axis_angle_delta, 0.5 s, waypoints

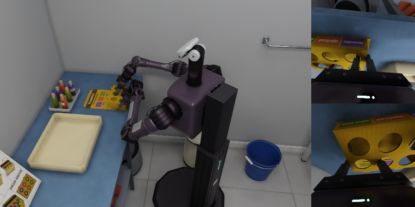R 710 -36 850, 42 28 -86, -55 83 0, 77. L 583 52 844, 47 32 -82, -57 82 0, 18. Base. Camera -544 962 2109, 50 -56 -66, -75 -66 -1

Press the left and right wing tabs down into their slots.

right position: 0.4 0.1 -0.7; rotation: -0.89 -0.46 0.03 0.3; gripper: 7.5
left position: 0.3 0.2 -0.7; rotation: -0.18 -0.82 0.55 0.2; gripper: 1.6
base: 0.0 0.0 0.0
